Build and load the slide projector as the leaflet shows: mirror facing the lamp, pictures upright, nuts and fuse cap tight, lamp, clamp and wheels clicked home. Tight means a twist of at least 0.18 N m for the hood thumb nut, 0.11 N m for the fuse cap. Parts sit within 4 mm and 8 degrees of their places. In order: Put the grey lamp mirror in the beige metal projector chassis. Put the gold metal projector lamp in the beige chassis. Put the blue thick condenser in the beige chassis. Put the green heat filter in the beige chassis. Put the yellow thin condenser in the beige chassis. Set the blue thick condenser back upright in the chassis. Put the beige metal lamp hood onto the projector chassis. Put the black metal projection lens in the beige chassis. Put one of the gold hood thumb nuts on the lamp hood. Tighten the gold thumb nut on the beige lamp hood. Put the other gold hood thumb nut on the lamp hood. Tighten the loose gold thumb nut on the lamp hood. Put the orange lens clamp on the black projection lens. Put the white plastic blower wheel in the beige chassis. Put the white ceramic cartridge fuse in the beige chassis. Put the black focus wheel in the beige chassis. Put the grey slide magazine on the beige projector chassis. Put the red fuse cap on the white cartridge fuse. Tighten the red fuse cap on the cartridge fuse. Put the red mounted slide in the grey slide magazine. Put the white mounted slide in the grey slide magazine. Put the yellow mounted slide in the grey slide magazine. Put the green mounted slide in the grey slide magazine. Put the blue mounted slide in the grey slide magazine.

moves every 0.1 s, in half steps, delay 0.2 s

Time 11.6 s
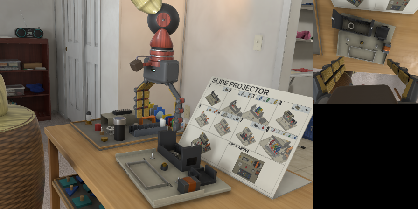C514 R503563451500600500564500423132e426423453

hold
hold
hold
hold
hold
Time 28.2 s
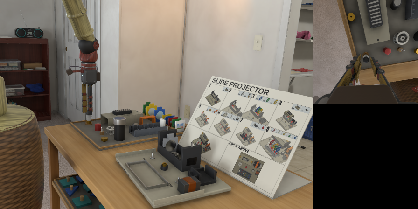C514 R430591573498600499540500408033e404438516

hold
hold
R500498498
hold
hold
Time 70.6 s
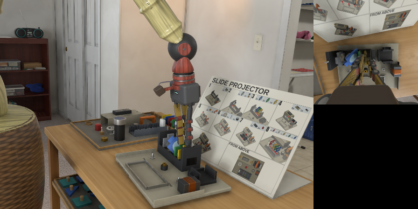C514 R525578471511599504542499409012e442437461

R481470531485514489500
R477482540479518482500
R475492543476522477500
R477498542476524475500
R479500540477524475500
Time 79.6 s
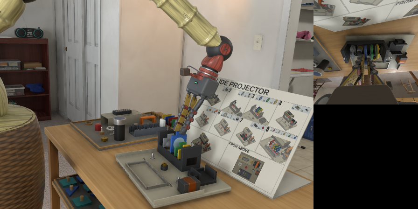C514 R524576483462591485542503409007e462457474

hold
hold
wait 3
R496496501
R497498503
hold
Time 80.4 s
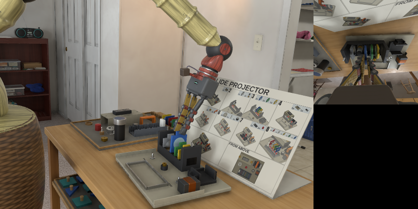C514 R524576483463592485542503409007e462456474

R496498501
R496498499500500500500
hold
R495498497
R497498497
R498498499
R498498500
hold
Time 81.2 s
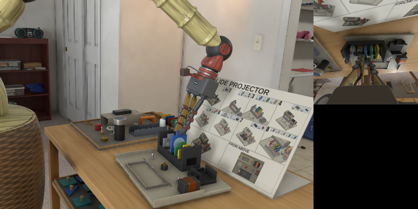C514 R524576483463592485542502409007e462457474

hold
R497496503
R495496503
R494496501
R496498499
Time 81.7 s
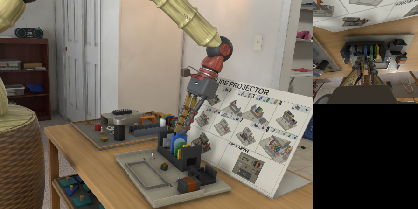C514 R524576483463592485542502409007e462457474

R496500499
R496506499
R496510499
R496510499
R496508499
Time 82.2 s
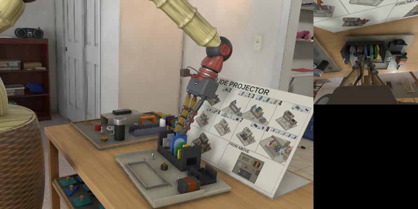C514 R524578483464592485542502409007e462457474

R494508499
R494508499
R494508499
R496510499
R496510499
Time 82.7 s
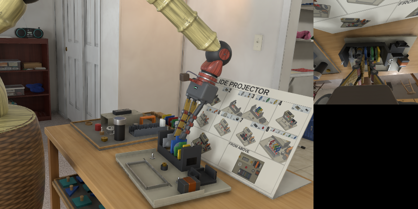C514 R524581483464592485542502409007e463459474

R496510499
R494508499
R494508499
R496510499
R498496500500500500500
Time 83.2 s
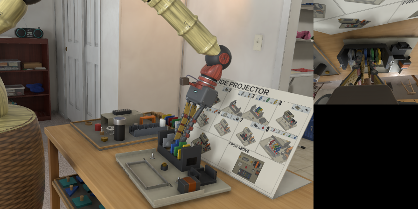C514 R524583483464592485542502409007e464460474

R496496501
hold
hold
hold
hold
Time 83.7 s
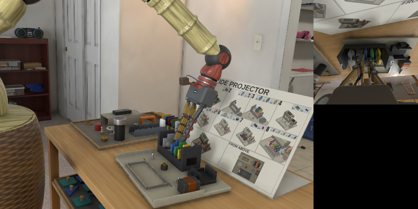C514 R524583483464592485542502409007e464460474

R496496499499500502510
R496496499499500502505
hold
hold
hold
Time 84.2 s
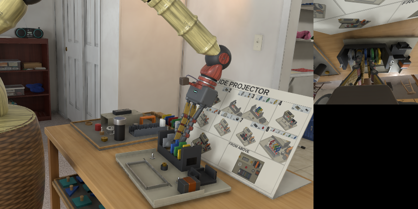C514 R524583483463592485542502409007e464460475

R498492500
R499486502
R499472502
R496462501
R496458499
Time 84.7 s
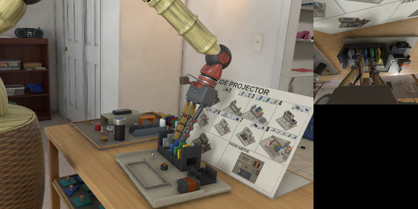C514 R524582483463592485542502409012e463459474

R495460503500500500534
R484462526501500498500
R466466555503498497500
R447478580503498495500
R439492597504498493500
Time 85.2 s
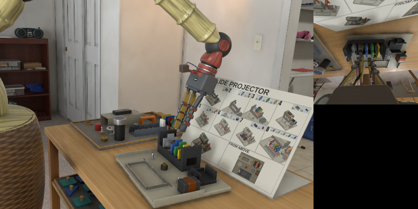C514 R521572487464592485542502409012e458452476

R434500602506496490500
R436500604506496490500
R436500602508496490500
R436498602508496490500
R436498602507494488500
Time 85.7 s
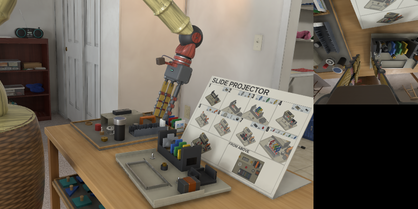C514 R507571511471595487545502411041e447445485

R438500603509494487500
R436500604509496487500
R436500602508496490500
R438500601508494490500
R440500603508494490500
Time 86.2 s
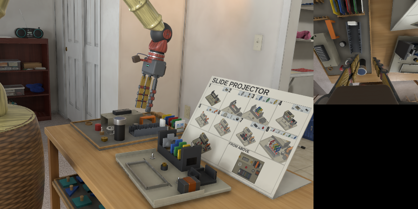C514 R488572542484598493550502414046e431440498

R438500601508496490500
R439504599508496490500
R444518592506496490500
R451532579504496493500
R467542553
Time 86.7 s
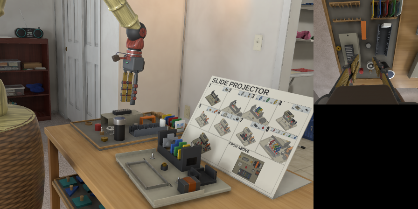C514 R471573570495600497555501416046e421441510

R483542525503498497500
R495526505
hold
hold
hold
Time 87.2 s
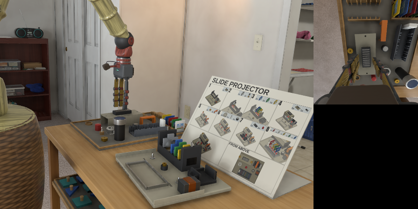C514 R465583581498600498556500417046e419446516

hold
R502498500
hold
hold
R501496496
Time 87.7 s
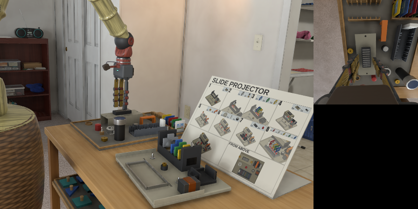C514 R465583581498600499556500417046e420446516

hold
hold
R501510496502500500500
R501520494
R501524494501500498500
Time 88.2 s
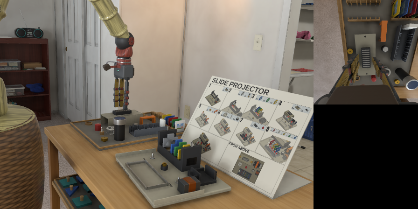C514 R465583581498600499556500417046e420446516

R500518498501500498460
R498510499502500500460
R500500498500500500460
R501496496500500500500
R499496496500500500460
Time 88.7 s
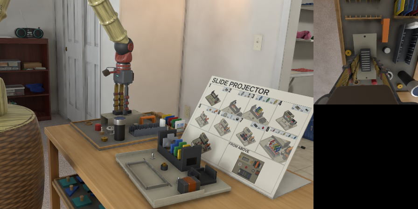C514 R466589581499600500556501417046e421448518

R499498496500500500463
hold
hold
R499492496
R502460491500494500500
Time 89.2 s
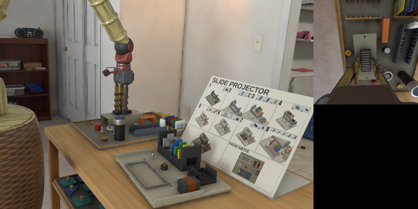C514 R466589581499600500556501417033e421448518

R508424484502486500500
R522400462502476500500
R534398434500468500500
R550414416500462500500
R559438402498458500500
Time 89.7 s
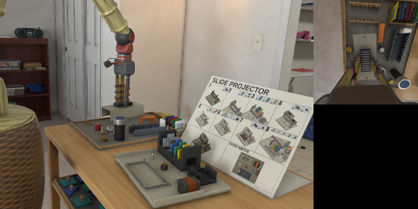C514 R469573575499600501567501426033e418437507

R562460391498456500500
R564472388498454500500
R563484384498452500500
R565492384500450498500
R564496382500450498500
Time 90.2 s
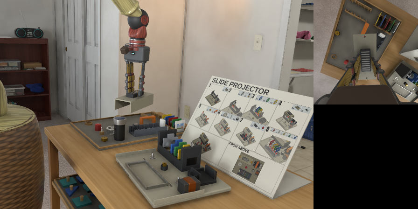C514 R484561547498600501591502459033e421430490

R564498382498450499500
R565500384498450499500
R565500386500452498500
R565500384500456498500
R563500384500458498500
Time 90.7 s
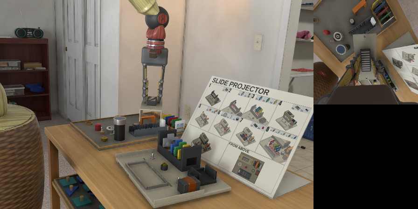C514 R502561516498600501600502505033e428429478

R560502389500462498500
R556502398498470499500
R543510420498478499500
R528518446498486499500
R512512474
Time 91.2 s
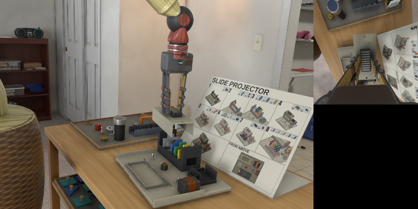C514 R518562487498600501593501538033e436432467

R503502493500498498500
hold
hold
hold
hold
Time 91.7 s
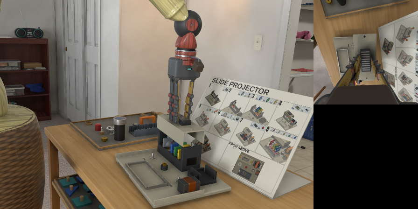C514 R521565482499600500591501542033e438434466

hold
R497494503
hold
hold
hold
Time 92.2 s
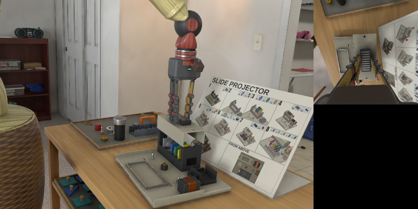C514 R521565482499600501591501542033e438434466

hold
R496498501498500499500
R494502501497500497500
R494504501
R496506501500500498500
R498508500
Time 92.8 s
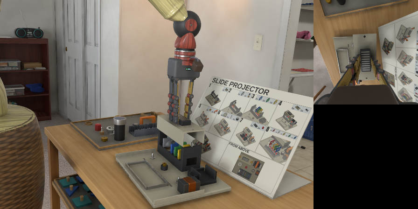C514 R521565483500600499591501542033e438434467

R498508500
R498506500
R496506499
R496506499
R496506501
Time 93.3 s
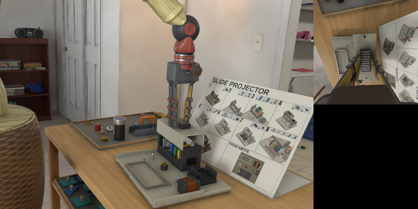C514 R521568483500600499591500542033e439435467

R498506500
R498508500
R498508499
R496506499
R496506501
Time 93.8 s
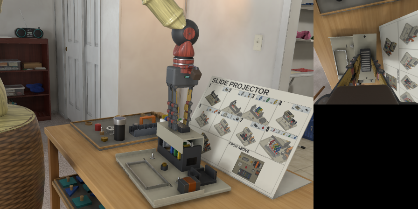C514 R521572483500600499591500542033e441437467

R496508501
R498508500
R498506500
R496506501
R496506499
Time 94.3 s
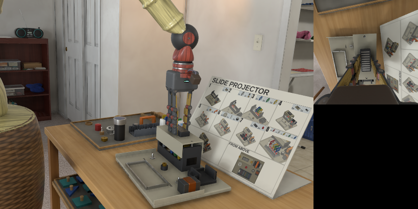C514 R521575483500600499591500542033e442438468

R496506499
R498506500
R498508500
R498508500
R498496500500500500500
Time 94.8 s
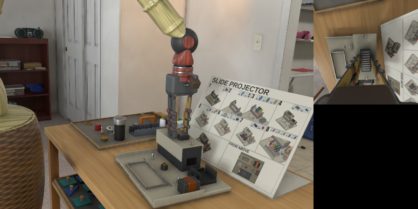C514 R521578483500600499591500542033e443439468

hold
hold
hold
R494496499
hold
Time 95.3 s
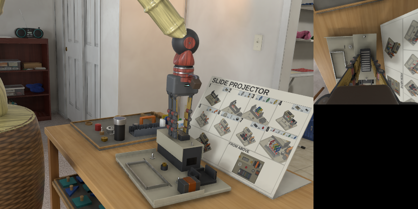C514 R521578483500600499591500542033e443439468

R496496501500500498510
hold
hold
hold
hold
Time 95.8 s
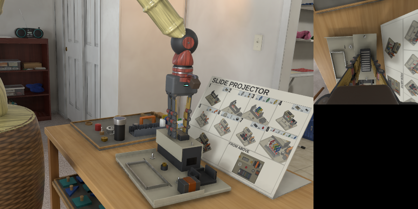C514 R521578483500600499591500542033e443439468

hold
R498496499
R498480499
R496458501500500500519
R479450517495500497500
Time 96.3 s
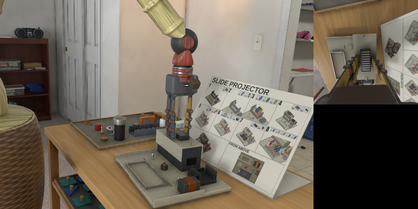C514 R521577483500600499591500542043e442438468

R453458538488500495500
R432478559479500491500
R421494572472500488500
R415504576468500487500
R417504575466500486500
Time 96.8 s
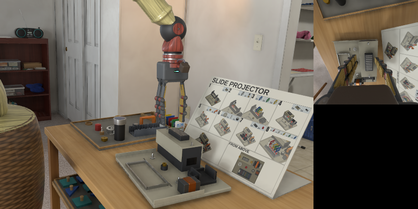C514 R510569492506599488591499542062e430431476

R417506573463500484500
R415506574463500484500
R415506574465500484500
R416504571466500486500
R420506568470500487500
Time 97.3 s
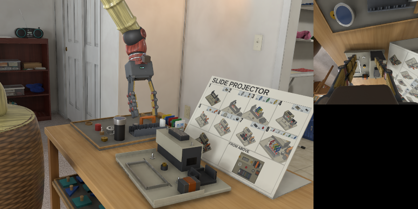C514 R490570511520589459591500543062e420434492

R425508563475502490500
R442514549482502492500
R460520532489502496500
R479516515
R492506502500500502500
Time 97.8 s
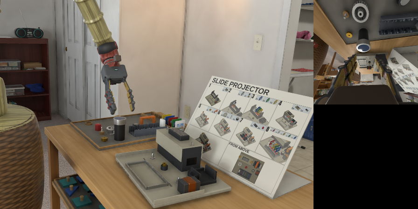C514 R469574531531571436590499543062e412446517

hold
R499498496500500500500
hold
hold
R503510497500504500500
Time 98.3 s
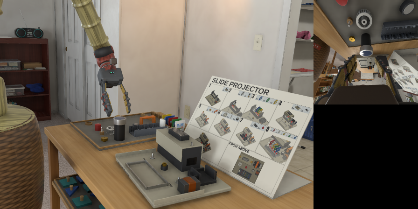C514 R467575532531570435590500543062e412447518

R505530497500508502500
R506542499
R502540500502502500460
R497526497502500500460
R497508497502500500460
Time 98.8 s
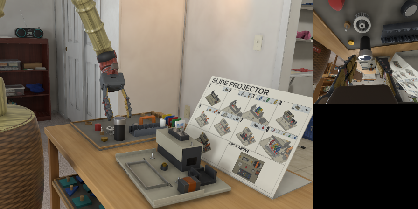C514 R468583533527570434592501539062e415453522

hold
R499496496500500500460
R499496496500500500490
R500496498500500500490
R501496498500500500490
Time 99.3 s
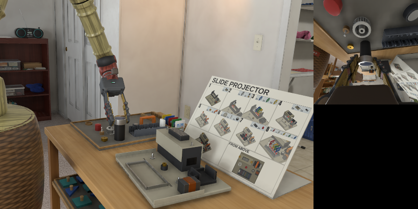C514 R468585532528570434592500539049e415453522

hold
R502474491504500501500
R506442482509500504500
R520424456516500508500
R537426423523500511500
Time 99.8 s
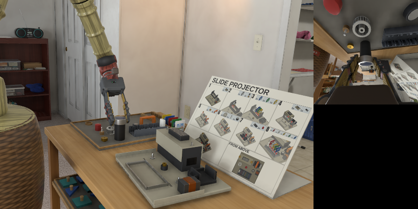C514 R468582532527572436592500539048e414448518

R549444402528500514500
R551464393530500515500
R553478393532502515500
R555484394535500516500
R557486396537500516500
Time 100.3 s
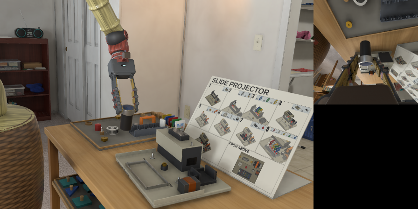C514 R479568509517588457592501540048e415429487

R561486395537500516500
R566486398539500517500
R571488401539498517500
R576488404539498517500
R577486410539500515500
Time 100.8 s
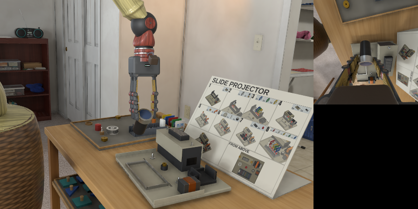C514 R494565484503599488592502540048e420425468

R582486415539500515500
R583486418539498515500
R584494422537498516500
R581500427534500514500
R575518435532500513500
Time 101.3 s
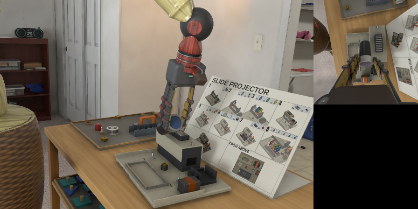C514 R519562457484594530591502542048e448439444

R569540443531500511500
R556564452529502510500
R539582466525502510500
R522588480520500508500
R507576494515500505500
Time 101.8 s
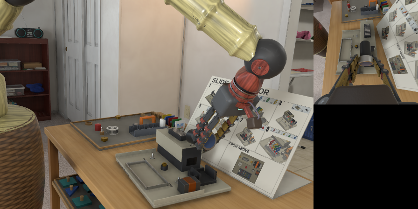C514 R539573439473579556591501542048e470471426

R499554502509502502500
R495526505502502501500
Re497554503
Re495548503
Re495548503
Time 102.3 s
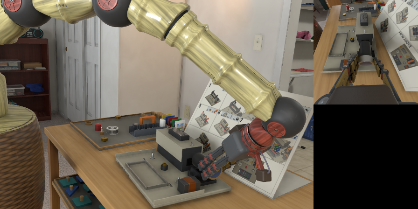C514 R542588438470571564591500542048e475486422

Re495548503
Re495548503
R495496503502500501500
hold
hold
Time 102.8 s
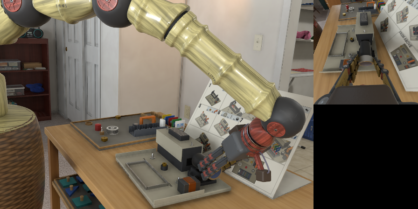C514 R542588438470571563591501542048e475486422

hold
R498494499
R499496496
R501500494502498500500
R499504496
R498506499
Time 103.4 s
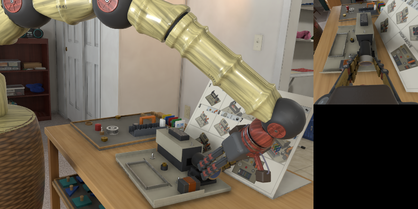C514 R542588438470571564591501542048e476488422

R496506501
R496506501
R496506501
R496508501
R498508500
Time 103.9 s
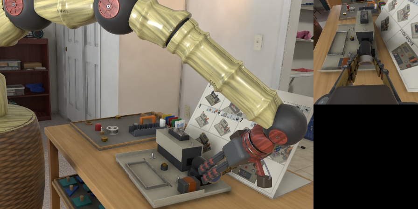C514 R542591437469570564590501543048e476490421

R498508500
R496506501
R496504501
R496496501
hold
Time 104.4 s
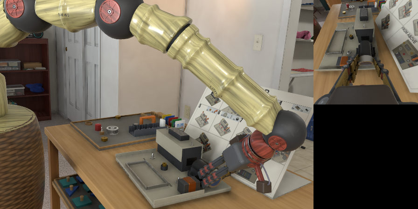C514 R542594437469570565590500543048e477492421

hold
hold
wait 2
R496496501500500498510
R496496501500500498509
hold
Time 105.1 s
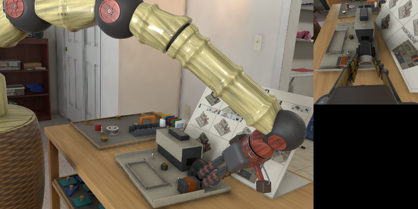C514 R542593437469570564590500543048e477491421

hold
hold
hold
hold
hold
